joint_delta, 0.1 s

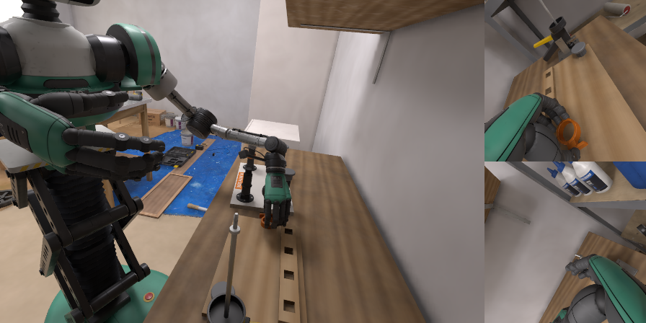R joints 17 16 -4 134 51 -71 94, 459 -52 410, 17 99 -3, 91 -17 -39, 96, tips 15 -12 123, 21 106 124, 4 106 125, -13 107 122, -28 104 102. L joints 21 40 -11 83 70 -70 -51, 507 311 62, 0 0 -100, -62 78 0, 46, tips 16 -19 124, 21 -79 125, 3 -79 125, -12 -72 122, -27 -87 110. Torso joints 317. Base. Camera 748 -215 503, -51 75 -42, 80 59 9

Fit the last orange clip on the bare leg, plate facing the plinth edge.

R500500500501500500500500 L437543552612478504635485t504459484i499528493m501516496r500500500l500501500 B500500500
